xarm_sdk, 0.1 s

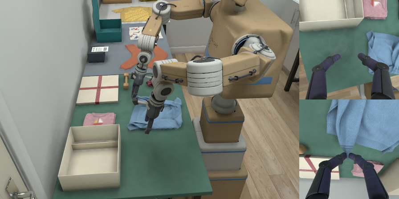R 470 -67 881, 28 4 -96, -11 99 0, 1, tips 0 -13 148, 0 5 148. L 400 252 962, 26 -17 -95, -4 -99 16, 45, tips 0 31 146, 0 -31 147. Base. Camera 393 1047 1694, -1 -80 -60, -100 2 -1
right.set_servo_cartesian([469.7, -66.6, 880.9, 179.7, 16.6, -174.0])
right.set_gripper_position(8)
right.move_thumb(0.0, -12.8, 147.6)
right.move_index(0.0, 5.0, 148.1)
left.set_servo_cartesian([399.7, 251.8, 962.2, 170.4, -15.0, 0.1])
left.set_gripper_position(303)
left.move_thumb(0.0, 31.0, 146.2)
left.move_index(0.0, -30.5, 146.8)
base.move(0.0, 0.0, 0.0)

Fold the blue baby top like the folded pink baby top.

right.set_servo_cartesian([463.7, -54.8, 897.5, 179.4, 17.6, -170.0])
right.set_gripper_position(0)
right.move_thumb(0.0, -1.5, 143.2)
right.move_index(0.0, -9.8, 141.6)
left.set_servo_cartesian([399.8, 251.8, 962.2, 170.4, -15.0, 0.1])
left.set_gripper_position(305)
left.move_index(0.0, -30.8, 146.9)
